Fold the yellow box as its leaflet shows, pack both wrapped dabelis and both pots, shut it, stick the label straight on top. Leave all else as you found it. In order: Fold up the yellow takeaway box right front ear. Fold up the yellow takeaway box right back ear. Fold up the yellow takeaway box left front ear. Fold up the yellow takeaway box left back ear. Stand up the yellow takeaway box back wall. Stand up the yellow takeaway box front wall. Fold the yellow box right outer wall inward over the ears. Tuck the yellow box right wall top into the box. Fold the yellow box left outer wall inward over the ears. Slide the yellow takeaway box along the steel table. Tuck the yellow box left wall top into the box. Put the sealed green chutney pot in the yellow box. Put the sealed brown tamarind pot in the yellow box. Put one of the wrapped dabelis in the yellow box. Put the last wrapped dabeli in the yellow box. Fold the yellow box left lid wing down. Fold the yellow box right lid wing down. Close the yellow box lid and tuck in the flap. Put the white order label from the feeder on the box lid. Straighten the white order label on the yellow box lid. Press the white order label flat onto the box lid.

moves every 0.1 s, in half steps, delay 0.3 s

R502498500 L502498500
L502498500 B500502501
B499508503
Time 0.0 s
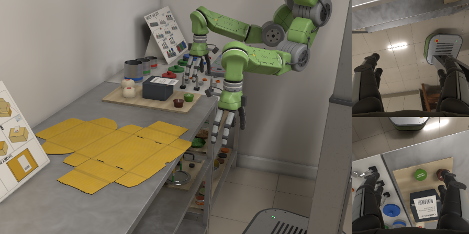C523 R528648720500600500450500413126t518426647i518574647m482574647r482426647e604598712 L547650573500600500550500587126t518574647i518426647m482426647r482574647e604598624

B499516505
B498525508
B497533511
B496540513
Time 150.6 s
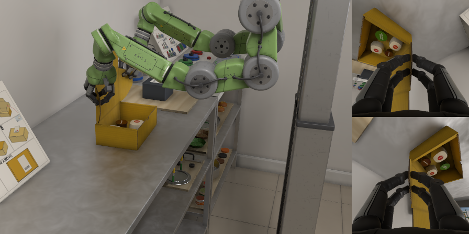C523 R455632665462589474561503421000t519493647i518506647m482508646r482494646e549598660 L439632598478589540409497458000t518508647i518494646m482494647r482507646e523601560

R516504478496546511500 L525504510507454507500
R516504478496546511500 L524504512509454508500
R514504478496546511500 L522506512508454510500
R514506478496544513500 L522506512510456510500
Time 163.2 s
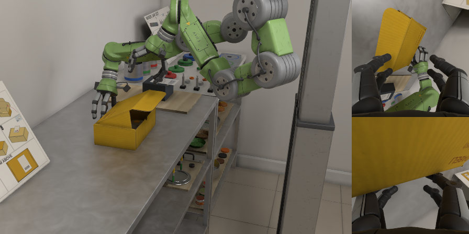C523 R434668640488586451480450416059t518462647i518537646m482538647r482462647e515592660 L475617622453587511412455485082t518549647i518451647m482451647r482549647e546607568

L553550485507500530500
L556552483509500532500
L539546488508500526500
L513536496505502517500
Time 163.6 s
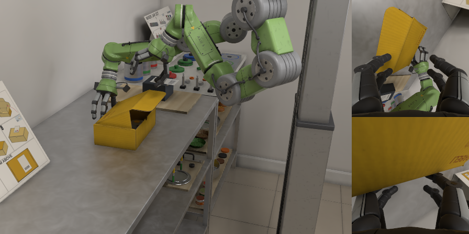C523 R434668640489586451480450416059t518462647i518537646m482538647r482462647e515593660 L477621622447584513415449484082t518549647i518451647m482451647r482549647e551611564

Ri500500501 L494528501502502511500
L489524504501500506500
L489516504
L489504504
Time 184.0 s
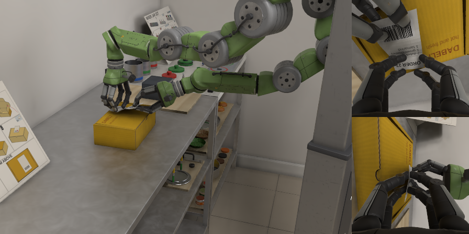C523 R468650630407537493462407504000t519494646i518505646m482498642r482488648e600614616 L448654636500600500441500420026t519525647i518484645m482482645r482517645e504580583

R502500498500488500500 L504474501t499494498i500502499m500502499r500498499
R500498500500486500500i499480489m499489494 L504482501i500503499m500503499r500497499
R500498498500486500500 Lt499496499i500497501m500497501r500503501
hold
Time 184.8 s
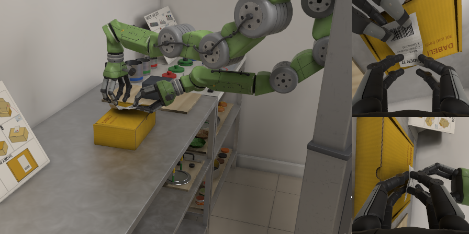C523 R467650631409537485462407501000t519494646i518505646m482498641r482488648e598616617 L449648636501600500441500419029t519523646i518478646m482478646r482522646e504578583

L491498494
L482498489t499498500
Ri499479488r500518493 L476496486
L476494484t499502501
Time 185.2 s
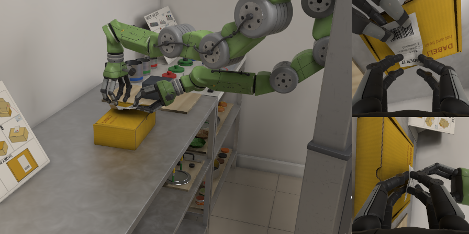C523 R468650630408537485462407501000t519494646i518505646m482498641r482488648e598616617 L448648636501600500441500419029t519523646i518477646m482477646r482523647e504578583

L484494489t498504502
L491494494t498507502
Lt500504501
Lt501501500
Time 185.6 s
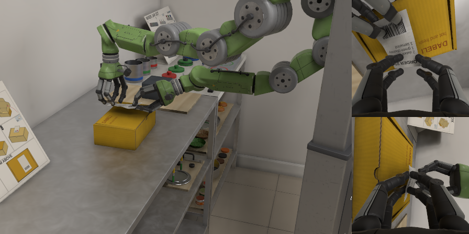C523 R467650630408537484462407501000t519494646i518505646m482498642r482488648e598616617 L444648634501600500441500419024t519517645i518477646m482477646r482523647e502577583

hold
hold
hold
L505498497
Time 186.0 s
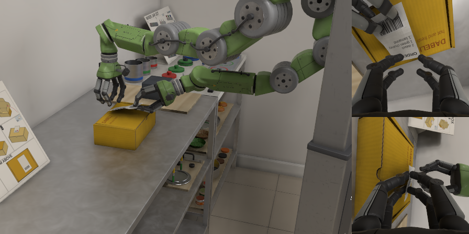C523 R468650630409537484462407501000t519494646i518505646m482499642r482488648e598616617 L443647633500600500440500420030t518523647i518477646m482477646r482523647e501576582

hold
hold
hold
L518500501t500496499i500502500m500502500r500497500
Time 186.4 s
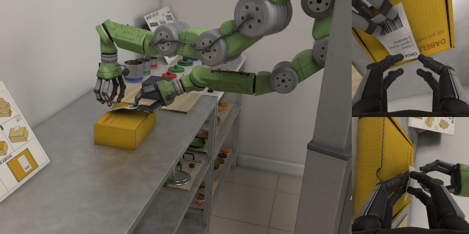C523 R468650630409537484462407501000t519494646i518505646m482499642r482488648e598616617 L443648633500600500440500420030t519523647i518477646m482477646r482523647e501576582

L530504503t500495499i500505500m500505500r500495500
L532508504t500498500i500502500m500502500r500499500
L522508502t500492498i500511497m500511497r500489497
L512516500t500499500i500502500m500502500r500498500
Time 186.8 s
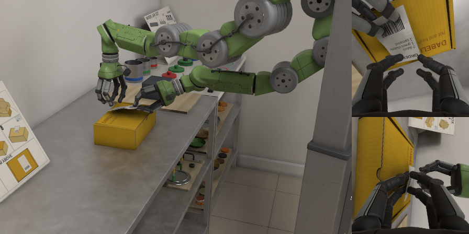C523 R468650630409537484462407501000t519494646i518505646m482499642r482488648e598616617 L445648634500600500440500420027t519521647i518478646m482478646r482521647e502577582

L506524499t500494498i500509497m500509497r500491497
Rm499488493 L502530498t500502501i500497501m500497501r500503501
L502528498
L502524498i500495502m500495502r500505502
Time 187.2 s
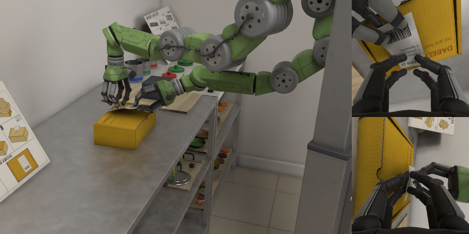C523 R468650630409537484462407501000t519494646i518505646m482499642r482488648e598616617 L449651634500600500440500420015t519516646i518485645m482485645r482515646e505580582

L502520498
L504514499t500502501
L505512497t500503501
hold
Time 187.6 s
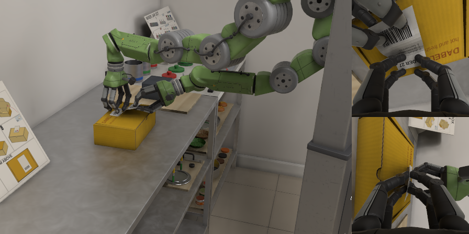C523 R468650630409537484462407501000t519494646i518505646m482499642r482488648e598616617 L449656634500600500440500420017t519516646i518483646m482482646r482517646e505582582

Lt499504502i500498501
Rt500511494i500484492m500490495r500513495
Rt500504498i500494497m500496498r500505498 Lt499505502
Rt500499500i500501500m500501500r500499500 Li500497501r500501501
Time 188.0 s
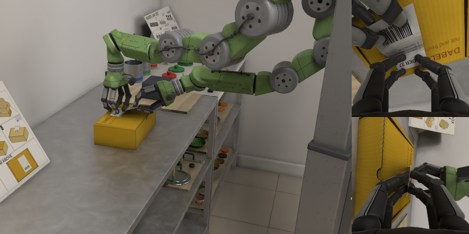C523 R468650630409537484462407501000t519494646i518505646m482499642r482489648e598616617 L449656635500600500440500420017t519516646i518483646m482482646r482518646e504582582

Rt500499500i500502500m500501500r500499500 Lm500499501
Rt500499500i500502500m500502500r500498500 Lt500505502
Rt500498500i500503500m500502500r500498500
Rt500494500i500507500m500507501r500495499 Lt500505502
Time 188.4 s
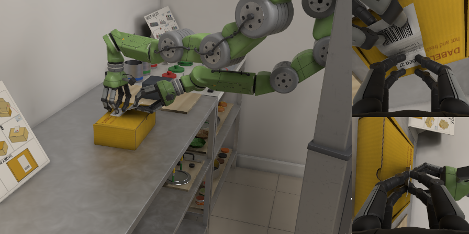C523 R468650630409537484462407501000t519492646i518506646m482500642r482487649e598616617 L449656635500600500441500420018t518517646i518483646m482482646r482518646e504582582

Rt499487500i500512500m500515503r500490498 Li500496502m500498501
Rt499486500m500515503r500491498 Lt500506502
Rt499488500i500507500r500493498
Rt499493500m500506501 Li500496501r500502500
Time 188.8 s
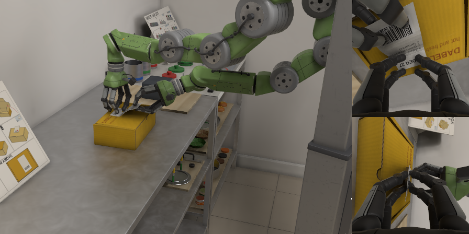C523 R468650630409537484462407501007t519488646i518511646m482505643r482484648e598616617 L449656635500600500441500420018t518517646i518483646m482483647r482518647e504582582

Ri500498500m500500501r500500499
Rt500508499i500490497m500491498r500510497 Lt501506502
Rt500515497i500483494m500484494r500518495 Li500496501m500497501
R502498502t500515496i500483493m500483493r500520494
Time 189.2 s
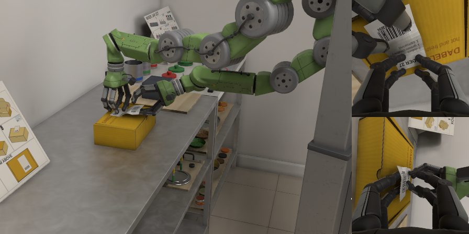C523 R468650630409537483462407501029t518474646i518519646m482518646r482476646e598616617 L449656635500600500440500420019t518517646i518483647m482483647r482518647e504582582

Rt500509497i500488495m500488495r500517494
R502494500t500502500i500497500m500497500r500508497
R502492498t500499502i500502503m500502503r500503500 Li500501500r500500501
R502492498t500497502i500504503m500504503r500500501 Lt499503500m500498500
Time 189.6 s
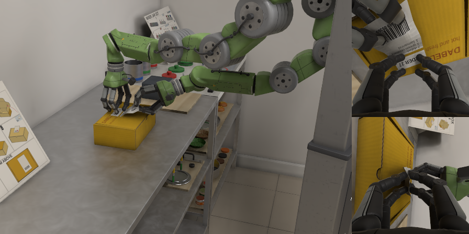C523 R468650630409537484462407501000t518488643i518504641m482503641r482488644e598616617 L448656635500600500440500420024t519520647i518480647m482482647r482519646e504582582

Rt500496502i500504502m500505502r500499501 Lt499502500i500502499r500499500
Ri500505502m500505502r500498500 Lt499501500i500502499
Rt500499501i500502502m500502502r499500500 Lt500499500i500503499m500501500r500498500
Ri500502501m500502501 Lt500493498i500510497m500509497r500491497
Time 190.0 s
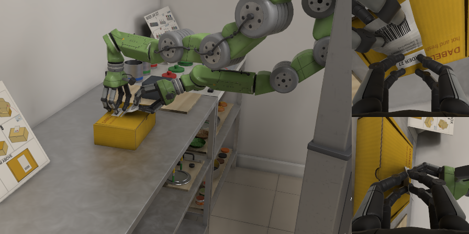C523 R468649630409537484462407501003t518487645i518506643m482505643r482488645e598615617 L448656635500600500440500420026t519521647i518480647m482481647r482519647e504582582

Ri500501501m500501501r499500501 Lt500487496i500517494m500517494r500483494
Lt500484494i500519492m500520492r500480492
R500500498i500501501m500501501 Lt500503502i500492503m500493503r500508503
Rt500499500i500501500r500499500 Lt500510504
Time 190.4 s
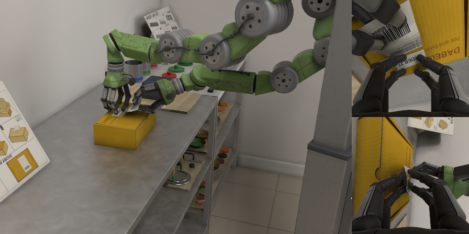C523 R468649630409537484462407501008t518485646i518509645m482509645r482486646e598615617 L448656634499600500440500420016t518518646i518487645m482486645r482514645e504582582

Rm500501500 Lt500512505
Ri500501500 Lt500510504i500493502m500491503r500509503
Li500495501m500492502r500508502
Lt500508502i500496501m500493502r500507502
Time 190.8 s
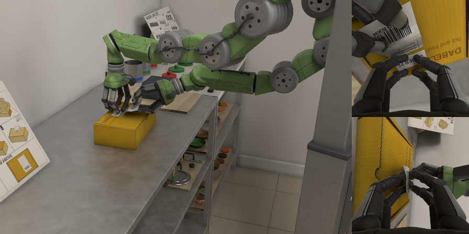C523 R468649630409537484462407501010t518484646i518510646m482510646r482486646e598615617 L449657635500600500440500420012t518514645i518487645m482488645r482513645e504582582

Lm500494502r500506502
Li500499500
Li500501500m500495502
Li500501500r500505502
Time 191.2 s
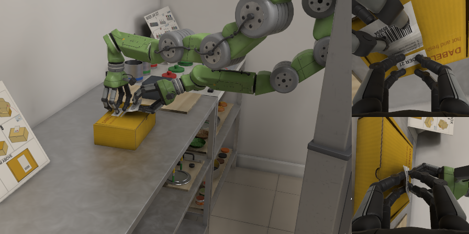C523 R468649630409537484462407501011t518484646i518511646m482511646r482486646e598615617 L449656635500600500440500420021t518518647i518481647m482482646r482517646e504582582

Lt501504502
Lr500506502
hold
R498498498 Lt500503501
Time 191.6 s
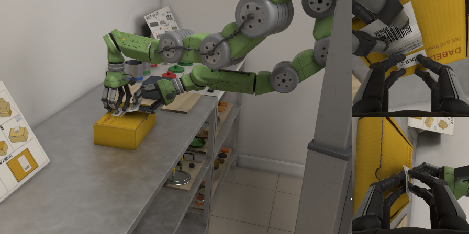C523 R468649630409537484462407501011t518484646i518511646m482511646r482486646e598615617 L449656635500600500440500420022t518520647i518482647m482482646r482518646e505582582

R498494498
R500494498t500499500i500501500m500501500r500499500 Lt500502500
R500496498t500498500i500502500m500502500r500498500 Lr500504501
Rt500497500i500503500m500503500r500498500
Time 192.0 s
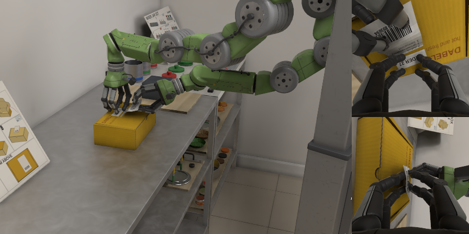C523 R468649630409537484462407501011t518484646i518511646m482511646r482486646e598615617 L449656635499600500440500420022t519520647i518482647m482481647r482519647e504582582

Rt500496500i500504500m500504500r500497500 Lt500501500
Rt500492500i500510500m500510500r500493500 Lm500497501
Rt500492501r500493500 Lt500500501
Rt500493501m500507501r500493500
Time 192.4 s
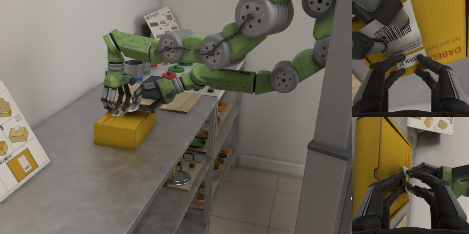C523 R468648630409537484462407501015t518482646i518513646m482513646r482483646e598615617 L449656635499600501440500420022t519520647i518482647m482481647r482519647e505582582

Lt500499500
R504498499t500502499i500497499m500497499r500503499 Lm500498501r500503501
R512496500t500508498i500491498m500491497r500510498
R520492503t500508498i500491498m500490497r500512497 Lt500499500m500499501
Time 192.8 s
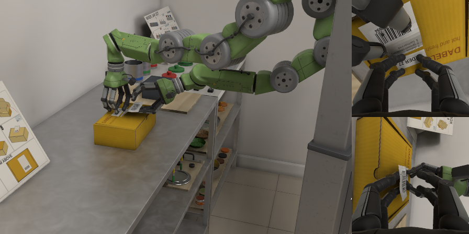C523 R468648630409537484462407501033t518473647i518522646m482522646r482476646e598615617 L448656635499600501440500420022t519519647i518482647m482481647r482519647e505582582

R530486505i500493498r500513496
R537482507t500501500i500498500m500498500r500506498 Lm500500501
R541480507t500499501m500500501r500504499
R537482507i500501501m500501501
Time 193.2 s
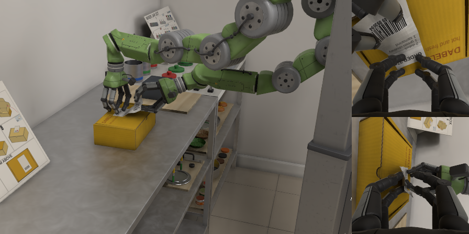C523 R470647630409537484462407501018t518480645i518514644m482514644r482481646e600615617 L448656635500600501440500420020t519518647i518482647m482480647r482519646e505582582

R524492502 Lr500502501
Rt500501500r500501500 Lm500500501
Rt500500501i500501501m500501501r500499501 Lm500501500
Rm500502501r500498501 Lr500501502
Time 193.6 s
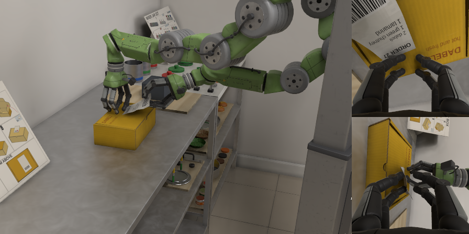C523 R478644632409537484462407501017t518480645i518513645m482514645r482484645e607615615 L449656635500600501440500420020t519518647i518482647m482481647r482519647e504582582

R500500500i500501501
Rr500499501
R500494500 L505498495r500501501
R498488500 L505482495
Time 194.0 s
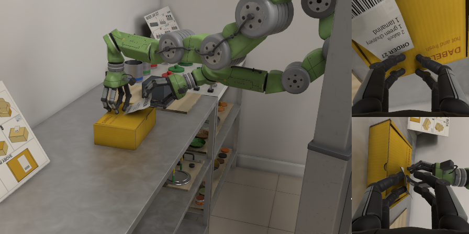C523 R478644632409537484462407501019t518480646i518515646m482515645r482484646e608615615 L448656635499600501440500420020t519518647i518482647m482481647r482519647e505582582

R489486496i500501500 L498462500
R477486494m500501501 L487448502r500500499
R465494492 L488458500r500499499
R457504490 L496482497
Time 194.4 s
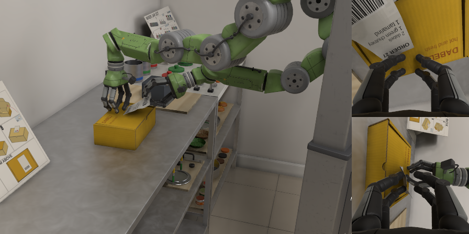C523 R478643632409537484462407501019t518480646i518515646m482515646r482483646e608615615 L449654635500600500440500420020t519518647i518482647m482482647r482519648e505582582

R463516491
R476522496
R492526497
R500524498
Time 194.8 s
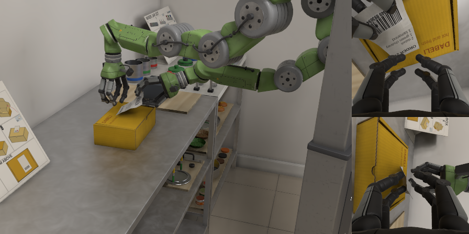C523 R470643630409537484462407501020t518480646i518516646m482516647r482483646e602614617 L447648635500600500440500420020t519518647i518482647m482482647r482518647e503577583

R504518499
hold
hold
hold
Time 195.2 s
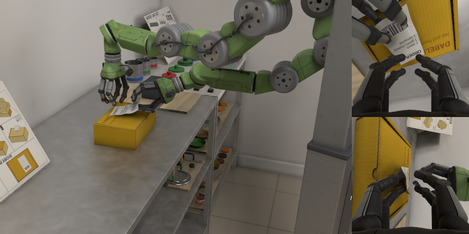C523 R468648630409537484462407501020t518480646i518516646m482516647r482483646e599615617 L446648635500600500440500420020t519518647i518482647m482482647r482518647e503577583

R498496498500506500500
R496494497500510500500
R499496496500510500500
R498500498500508502500
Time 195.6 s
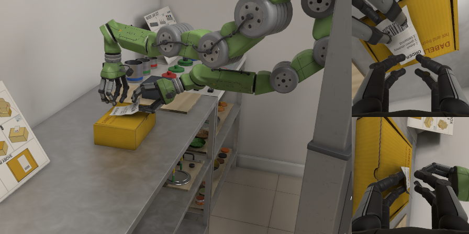C523 R468648630409537484462407501020t518480646i518516646m482516647r482483646e598615617 L446648635500600500440500420020t519518647i518482647m482482647r482518647e503577583

R500502498500506502500
hold
hold
hold
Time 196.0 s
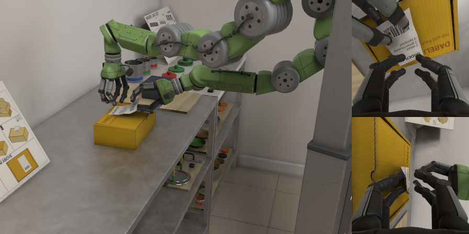C523 R467648630408537490463407504020t518480646i518516646m482516647r482483646e599615616 L446648635500600500440500420020t519518647i518482647m482482647r482518647e503577583

hold
hold
R504500499
hold
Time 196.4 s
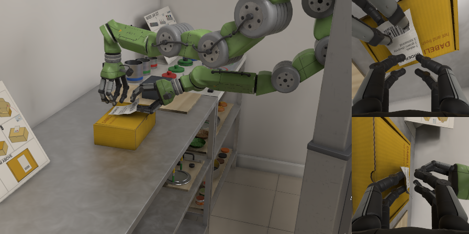C523 R467648630407537491463407504020t518480646i518516646m482516647r482483646e599615616 L446648635500600500440500420020t519518647i518482647m482482647r482518647e503577583

hold
hold
L504514501500512500500
L506528501500522500500
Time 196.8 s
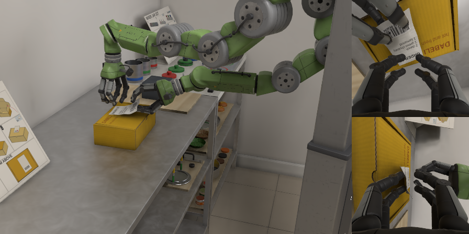C523 R467648630407537491463407504020t518480646i518516646m482516647r482483646e599615616 L446648635500600500440500420020t519518647i518482647m482482647r482518647e503577583

L504534499
L502532498500506502500
L502528498
L504522499
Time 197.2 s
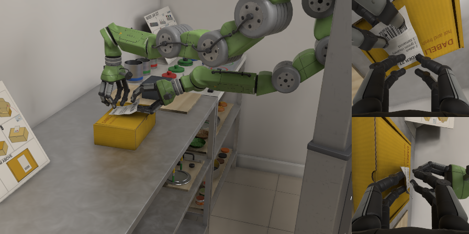C523 R467648630407537491463407504020t518480646i518516646m482516647r482483646e599615616 L447652635501600500433500426020t519518647i518482647m482482647r482518647e503578583

hold
L505512495m500499500
hold
hold
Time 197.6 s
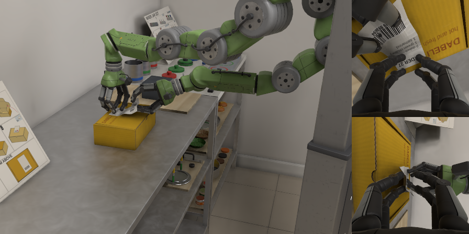C523 R467648630407536491463407504020t518480647i518516646m482516647r482482647e599615616 L446656636499600500432500426020t519518647i518482647m482483647r482518647e503580584

R500498500
R500496500r500499500 Lt499500500
R498494500t500499500i500501500m500501500 L505512497500500498500m500499501
R498494500t500498500i500502500m500502500r500498500
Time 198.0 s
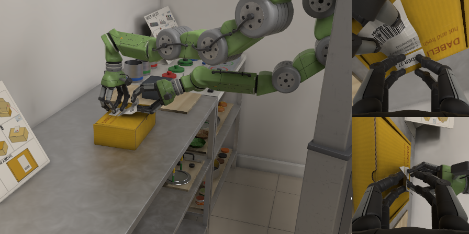C523 R467648630407536491463407504020t518480647i518516646m482516647r482482647e599615616 L446656636499600500432499426020t519518647i518482647m482482646r482518646e503580584

R498494500t500497500i500503500m500503500r500497500
R498494500t500497500i500504500m500504500r500497500
R498494500t500491500i500510501m500511500r500490500
Rt500489499i500511500m500511500r500489499 Lt500501500
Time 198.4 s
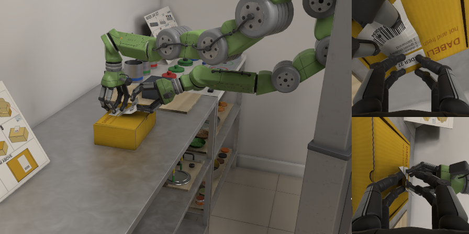C523 R467647630407536491463407504023t518478647i518517646m482518647r482480647e599615616 L446656636499600500432500426020t518518647i518482647m482482646r482518646e502580584

Rt500490499r500489499 Lr500500501
R500498500t501494500 Lt501501500
R500498500t501498500i500498500m500498500r500499500 Lm500498501
Rt500510499i500486498m500486497r500515498
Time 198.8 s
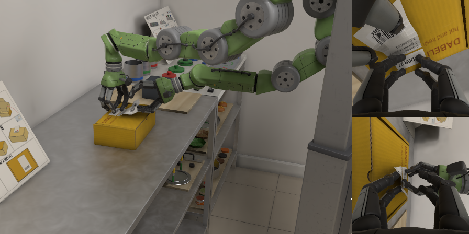C523 R466646630407537491463407504043t518468646i518527646m482528647r482470646e598614616 L446656636499600500432500426020t518518646i518482647m482482646r482518646e502580584

Rt500522495i500472491m500471490r500531491
Rt500530489i500462481m500462481r500541482 Lm500498502
Rt500515495i500481491m500481492r500524490 Li500499500r500501501
R506496499t500504500i500497501m500497501r500511497
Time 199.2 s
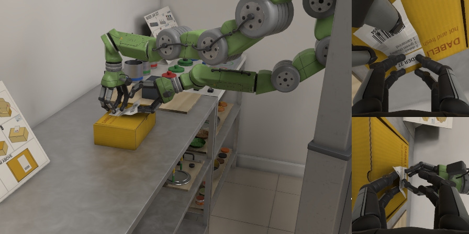C523 R466646630407536491463407504035t518470646i518521645m482521645r482473646e598614616 L446656636499600500432500426020t519518646i518482647m482482646r482518646e502580584

R509494497500500500500t500498503i500508507m500506506r500503501 L505512495m500498501
R511496498t500495503i500510506m500508505r500500502 Lt499500500
R510496500t500493503m500508504r500497502 Li500497502
R510498500t500494502i500507503m500508503r500496501
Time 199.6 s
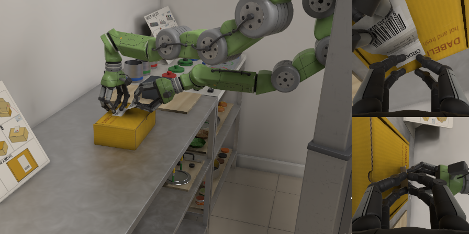C523 R467647630407537491463407504000t519487642i518502639m482503639r482489642e599614616 L446656636500600500432500426019t519518646i518483645m482482647r482518647e502580584

R511500498t500495501i500506502m500507502r500496500
R511500498t500496501i500505502m500505502r500497500 Li500498501
Rt500497501i500504501m500504501 Lr500502501
R504500501t500498501i500503501m500503501r500499500 Lm500498500
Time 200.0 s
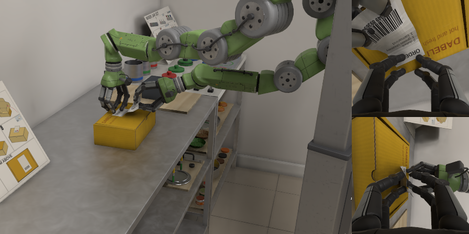C523 R469646630407537491463407504015t519481645i518512644m482512644r482483645e600614616 L446656636499600501432500427021t518518646i518482647m482482647r482518647e502580584

Ri500503501
hold
Rt500499500m500502500
Ri500501500 L505500493t500506500i500493500m500491500r500509501
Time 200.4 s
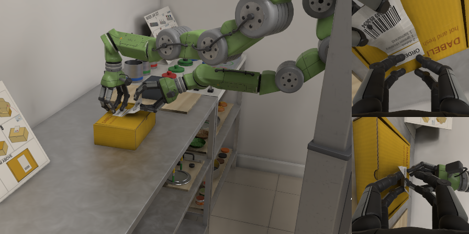C523 R470646630407537491463407504024t519477646i518516646m482517646r482479646e602615616 L446656636499600501432500427021t518518646i518481647m482482647r482517646e502580584

Rt500499500 L500482486t500511500i500486500m500484500r500517501
R498496500m500501501r500499501 L489466472500496500500t500515500i500481499m500481499r500525499e499506484
R494488499 L476462453500494500500t500517500i500483499m500484500r500521499e492508474
R488486498e491496503 L469474436500494500500t500517500i500484500m500485500r500515499e485506467
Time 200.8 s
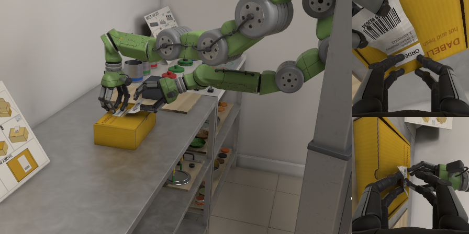C523 R470646630407537491463407504026t519476646i518518646m482519646r482479646e602615616 L447656635500600500432500427029t518522646i518478647m482477647r482521647e503580583

R484492499 L463484431500494500500t500517500i500485500m500485500r500513500e482502466
R485500503 L471494444t500517500i500483500m500484500r500514500
R489508504 L486498473498498500500t500517500i500483500m500483500r500516500
R495510503 L499502494t500516500i500482500m500482500r500517500
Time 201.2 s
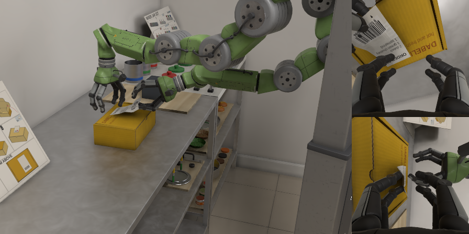C523 R468645630407537491463407504027t519476646i518518646m482520647r482478647e601614616 L441650625500600500435500424071t518543647i518456647m482456647r482545646e502582578

R502506500 Lt501515501i500483500m500483500r500517500
Ri500501500 L506498501500500500500t501509501
R504498499 Lt500507500
Lt500503499i500499500m500499500
